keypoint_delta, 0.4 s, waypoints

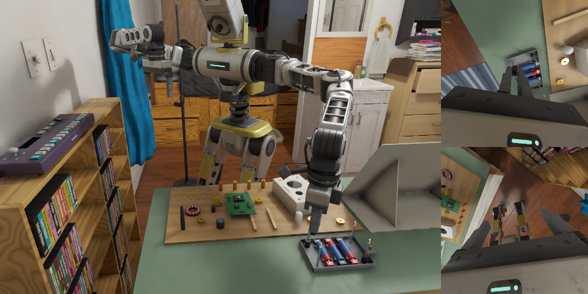R -235 242 1084, 0 100 0, -78 0 63, 110. L 223 442 549, 0 100 0, 44 0 90, 13. Base. Camera 569, 0 40 92, 100 0 0

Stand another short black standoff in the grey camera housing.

R500500500 L518506492499500495504500502 B500500500
